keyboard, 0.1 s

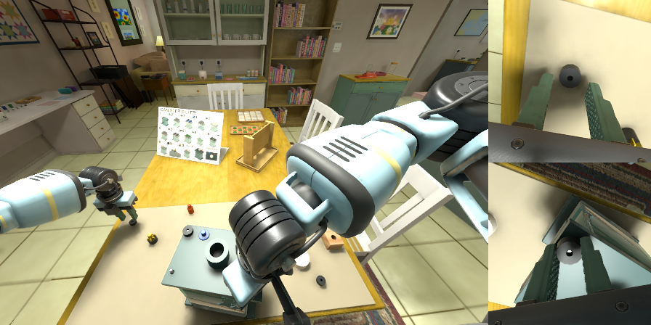R 24 392 103, 0 100 0, -78 0 -62, 23. L -450 561 364, 0 100 0, 100 0 8, 35. Base. Camera 617, 0 62 78, 100 0 0

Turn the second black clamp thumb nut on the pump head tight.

R> e12 x6
